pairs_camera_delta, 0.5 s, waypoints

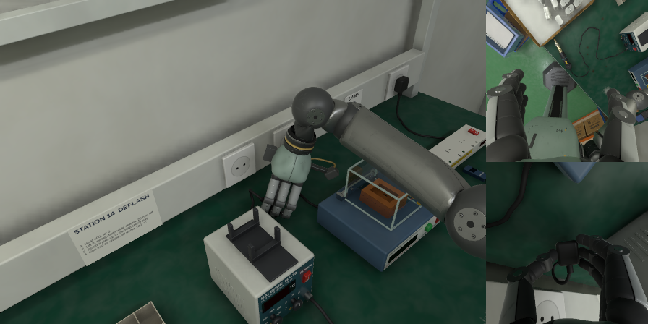R 70 88 807, -25 80 55, -12 53 -84, 29, tips 0 -22 144, 23 23 146, 0 25 146, -23 25 146. L 88 130 90, 7 78 62, 14 -62 77, 126, tips 0 76 145, 23 -74 147, 0 -74 147, -23 -74 147. Camera 626, -7 -78 -62

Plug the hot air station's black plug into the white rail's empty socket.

R: position x=-12 y=-21 z=-17 rotation rx=-13.0 ry=+31.9 rz=+29.5 grip=-15 thumb thumb_x=+0 thumb_y=+30 thumb_z=-15 index index_x=+0 index_y=-18 index_z=-6 middle middle_x=+0 middle_y=-22 middle_z=-8 ring ring_x=+0 ring_y=-21 ring_z=-7 | L: position x=+0 y=+0 z=+0 rotation rx=+0.1 ry=+0.0 rz=+0.0
